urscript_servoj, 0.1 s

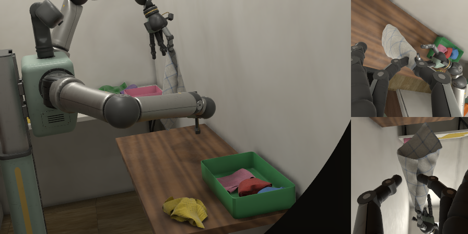R joints 83 71 -93 103 -17 49 -22, 544 -162 211, 8 97 -22, -100 9 1, 26, tips 0 -23 145, 23 100 132, 0 21 146, -23 100 131. L joints 154 14 -119 94 -51 46 -67, 529 -13 420, 29 -25 -92, 31 -89 34, 0, tips 0 8 146, 23 -78 145, 0 -7 149, -23 -87 141. Torso joints 647. Base. Camera -3 -1859 686, 27 92 -27, 95 -30 -9
servoj([1.4480, 1.2305, -1.6210, 1.8036, -0.2937, 0.8531, -0.3911]) # right
rq_move(202) # right
set_thumb([0.000, -0.023, 0.145]) # right
set_index([0.023, 0.100, 0.132]) # right
set_middle([0.000, 0.021, 0.146]) # right
set_ring([-0.023, 0.100, 0.131]) # right
servoj([2.6959, 0.2504, -2.0854, 1.6423, -0.8927, 0.8005, -1.1722]) # left
rq_move(255) # left
set_thumb([0.000, 0.008, 0.146]) # left
set_index([0.023, -0.078, 0.145]) # left
set_middle([0.000, -0.007, 0.149]) # left
set_ring([-0.023, -0.087, 0.141]) # left
set_torso([0.647])
set_base([0.000, 0.000, 0.0000])

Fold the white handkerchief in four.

servoj([1.3732, 1.2252, -1.5865, 1.8223, -0.1727, 0.8336, -0.3405]) # right
rq_move(197) # right
set_thumb([0.000, -0.024, 0.145]) # right
set_index([0.023, 0.103, 0.128]) # right
set_middle([0.000, 0.022, 0.146]) # right
set_ring([-0.023, 0.102, 0.129]) # right
servoj([2.7115, 0.2523, -2.0831, 1.6329, -0.9210, 0.8081, -1.1344]) # left
set_thumb([0.000, -0.003, 0.141]) # left
set_middle([0.000, 0.012, 0.140]) # left
set_base([0.000, 0.000, -0.0005])
